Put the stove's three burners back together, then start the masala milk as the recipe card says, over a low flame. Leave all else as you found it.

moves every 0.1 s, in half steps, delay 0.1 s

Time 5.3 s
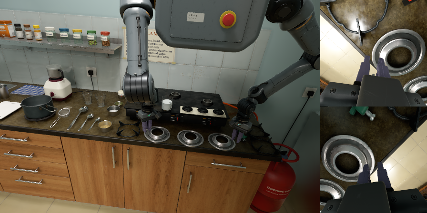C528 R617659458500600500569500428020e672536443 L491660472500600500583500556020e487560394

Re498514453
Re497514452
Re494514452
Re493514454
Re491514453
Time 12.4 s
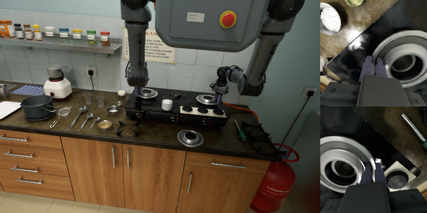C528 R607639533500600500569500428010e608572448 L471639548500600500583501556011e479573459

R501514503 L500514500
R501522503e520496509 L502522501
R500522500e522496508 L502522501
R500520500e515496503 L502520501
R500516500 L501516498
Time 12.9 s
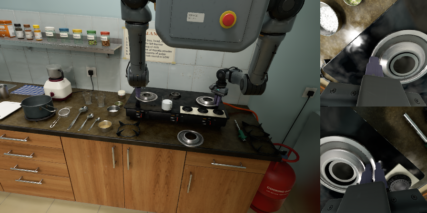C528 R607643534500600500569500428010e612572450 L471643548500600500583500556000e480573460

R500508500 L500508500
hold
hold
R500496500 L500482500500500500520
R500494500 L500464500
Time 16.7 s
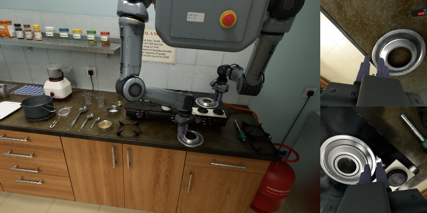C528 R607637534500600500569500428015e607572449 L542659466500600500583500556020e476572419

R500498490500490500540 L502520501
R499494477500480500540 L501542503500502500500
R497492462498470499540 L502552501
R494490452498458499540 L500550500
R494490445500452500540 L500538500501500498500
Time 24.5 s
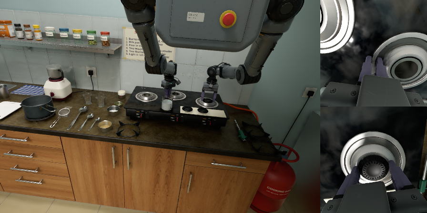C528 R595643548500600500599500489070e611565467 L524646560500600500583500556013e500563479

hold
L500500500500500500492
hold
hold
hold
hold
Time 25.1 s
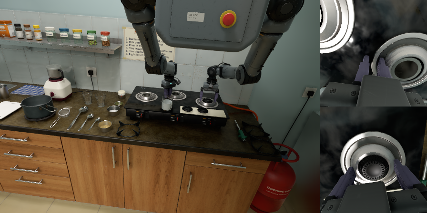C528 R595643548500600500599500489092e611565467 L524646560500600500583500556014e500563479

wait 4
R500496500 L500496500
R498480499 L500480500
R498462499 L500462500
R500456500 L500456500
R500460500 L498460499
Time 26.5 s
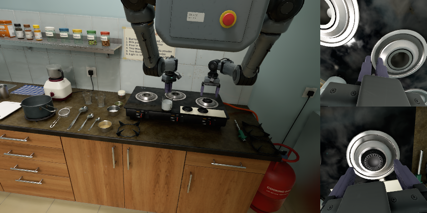C528 R595633548500600500599500489092e607566465 L524636560500600500583500556014e497565477

Le490502500
Le482506498
Le480506498
hold
Le483502503
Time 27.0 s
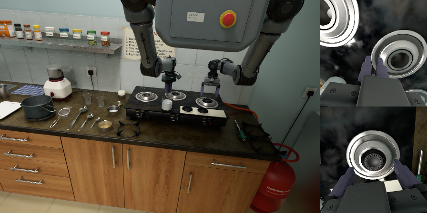C528 R595633548500600500599500489092e607566465 L524636561500600500583500556014e494566477

hold
Le483498510
Le483496515
Le483494518
Le486492520
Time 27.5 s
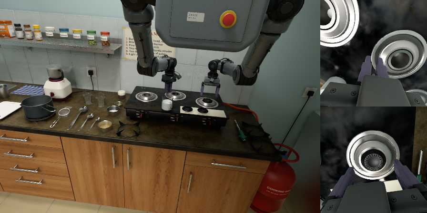C528 R595633548500600500599500489092e607566465 L524636560500600500583500556014e489565480

Le487490523
Le487488525
Le487484530
Le485482533
Le485478536
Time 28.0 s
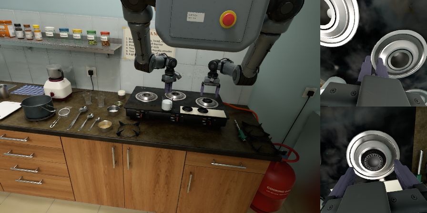C528 R595633548500600500599500489092e607566465 L524636560500600500583500556014e486563485

Le485476536
Le486474539
Le486472539
Le486470539
Le487468537
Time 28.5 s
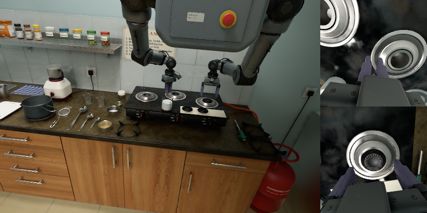C528 R595633548500600500599500489092e607566465 L524636560500600500583500556014e480555497

R510500492500496500500 L510500492500502500540e493478524
R532500478500492500500 L526498477500504500540
R558502458498486499500 L549496456498508499540
R581504442498480499500 L571496439498512499540
R596506435500476500500 L584494431500516500540
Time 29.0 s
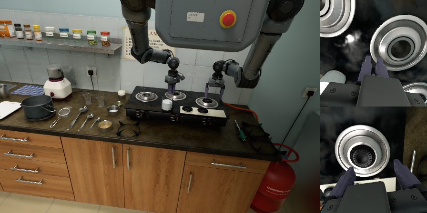C528 R604633542500600500600500498092e608568461 L531636554500600500585500552018e481554498

R601508431500474500500 L590494426500516500540
R600514428500474500500e511516445 L590494426500516500540
R599520430498476499500e514514441 L587494426499516502538
R598526429498476499500e523508445 L587494424499516502500
R598526432500476500500 L589494428500516500500
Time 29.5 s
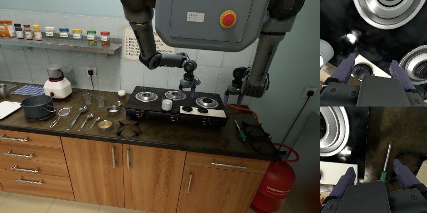C528 R631637522500600500598500521092e612572447 L555634533499600500592501538090e492559490

R598528432501476498500 L588494429500514500500e550500481
R598530432501476498500 L583494429498514499500e551496482
R598530432500476500500 L571494439498512499500e544494482
R598528432500476500500 L552496456500510500500e532498481
R594528434500476500500 L530498474500506500500e519500486
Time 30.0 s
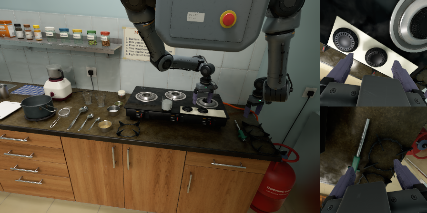C528 R661646502500600500589500546092e633569430 L578632515500600500597500525092e508558483

R591528434500476500500 L511500491e507502493
R579524445500480500500
R560518459500486500500
R534510475500492500500
R514504490
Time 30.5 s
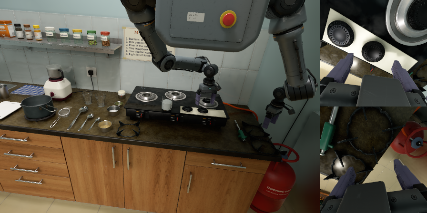C528 R680651488500600500580500560092e645563423 L580632513500600500597500524092e509558482

hold
hold
hold
R501518503498498499460 L500518500
R501538506500496500460 L498534499
R502552508500496500460 L497544501
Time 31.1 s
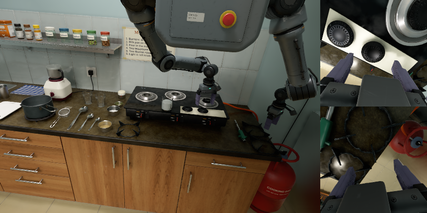C528 R681654489500600499580500561092e646562425 L580635513500600500597500524092e508558483

R503556507501496498500 L500544500
R501550506501498498460 L500536500
R499540502500498500460 L500526500
R499532502500500500474 L500514500
R500526500
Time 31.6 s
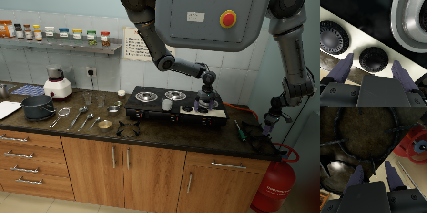C528 R681667490500600500578500563048e646562431 L579645513500600500597501524092e508558484

R498516499 L500500500
hold
hold
hold
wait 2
R500500500500500500470 L500500500500500500460
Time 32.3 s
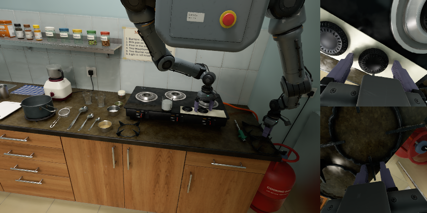C528 R681670490500600500578500562030e646562432 L580645513500600500597500524092e508558484

L500500500500500500460
L500500500500500500460
hold
L500500500500500500460
L500500500500500500460
L500500500500500500490
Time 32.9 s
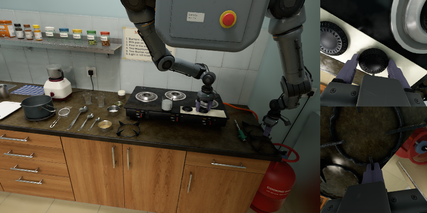C528 R681670490500600500578500563004e646562432 L580645513500600500597500524070e508558484

L500500500500500500490
L500500500500500500490
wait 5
R502474501 L499474502
R496446502 L493452510
R480420515 L472456544e485494519
R457406527 L446470579e476484539
R438406540 L431484600
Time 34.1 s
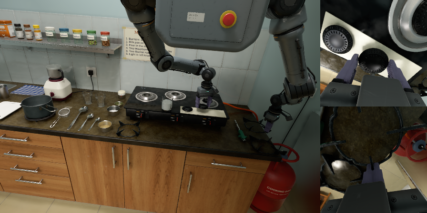C528 R678657492501600500578500562004e644563425 L575637520500600500597500524070e504557487

R432416543 L434494596
R446444533 L452496569
R463470526 L471498543
R471482517 L482500526
R471482521502498501500 L481500528
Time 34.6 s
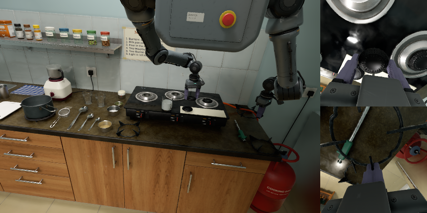C528 R664641500501600499578500562004e638567430 L562635538500600499597500524070e500553495

R472482527503498499500e545476505 L478498531
R472484520502500501500e583454499 L481498531
R465484515e566462509 L480498540
R429488536e537474535 L456500564
R400490557e522478559 L432500592
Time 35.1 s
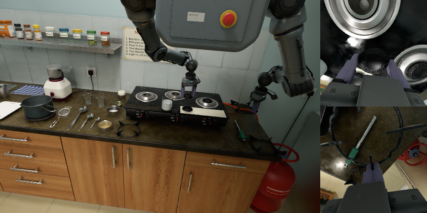C528 R654637506501600500578499563004e650560435 L556636548500600499597500524070e498548501

R394488566e509482574 L430496602
R395488561e496486580 L442500588
R393490560e481488584 L461512560503500499500
R395492561e468490585 L478518536
R398494561e464488584 L489514512
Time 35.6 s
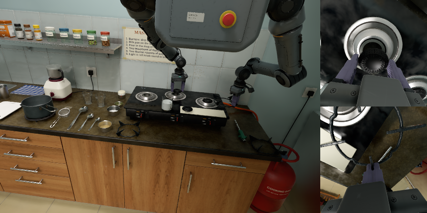C528 R628635521501600500578499563004e649557452 L541637569500600500597500524070e502536510

R409498554e467484577
R437510539e475486553 L502500501
R465518522
R484512509
hold
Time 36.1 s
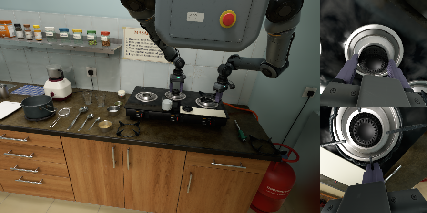C528 R607636533501600500578500563004e640554469 L539638571500600500597500524070e504534510

hold
hold
R500510500 L502508501
R500524500 L501518503
R500528500 L500520500
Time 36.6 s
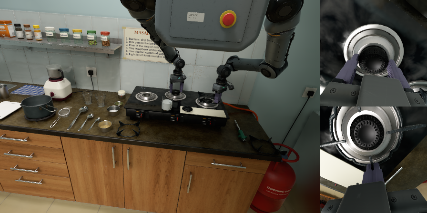C528 R607640533501600500578500563004e639554469 L539640571500600500597500524070e505534510

R502524501 L500518500
R502514501 L499510502
hold
hold
hold
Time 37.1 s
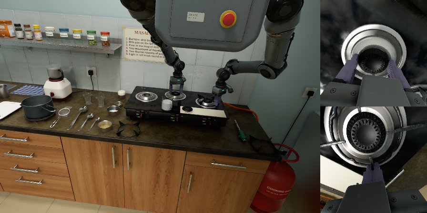C528 R607643533500600500578500563004e639555469 L539643571500600500597500524070e505535509

R500502500500500500540 L500500500500500500522
R500502500500500500540
R500502500500500500540
R500502500500500500540
R500502500500500500540
R500500500500500500540
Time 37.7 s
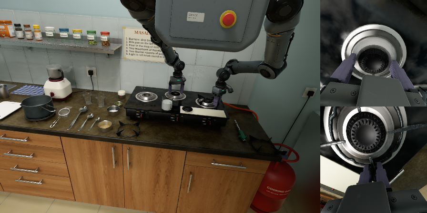C528 R607643533500600500578500563031e639555469 L539643571500600500597500524092e505535509

R502500501500500500540
R502500501502500501540
R500498500502500501539
hold
R499500502
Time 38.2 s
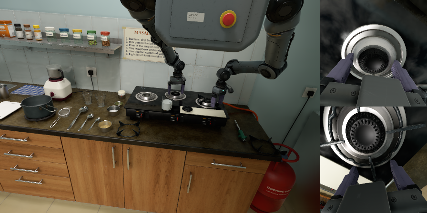C528 R607643533500600500578500563091e639555469 L539643571500600500597500524092e505535509

hold
hold
hold
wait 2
R500496500 L502496501e494506498
R501474498 L504476498e470524494
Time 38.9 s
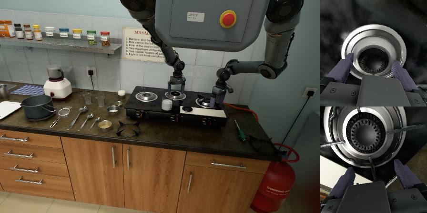C528 R607643534500600500578500563094e639555469 L539642571500600500597500524092e505536508

R505452493 L505456486498502499500e449540489
R523454474e540482488 L511456456497506501500
R541466451e567468476 L518466428499506502500
R560486427e585456461 L527480404500508500500
R569508414e592448447 L529492391498510499500
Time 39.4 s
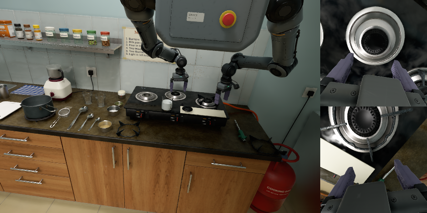C528 R615633524500600501578499563094e653548463 L543633557500600501598500520092e492551499

R575522406497502501500e584454431 L530498382497510501500
R577524402e570460419 L534500380500510500500e511562410
R576524404e558464412 L533498385500512500500e524562391
R576524404500502500500e550460413 L532500386497510501500e533552382
R576524407 L526500406497508501500e526536399
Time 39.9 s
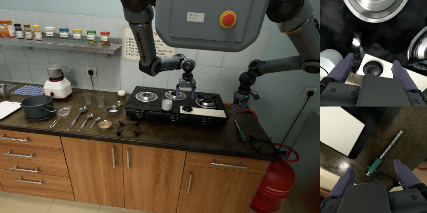C528 R636639498501600500579500562094e671537442 L552632526500600500600500510092e495567473

R577524410 L518500432499506502500e514522427
R575524408 L510500461500504500500e505512457
R576524407502502501500 Le502506482
R576522407 L501500498
R576522407
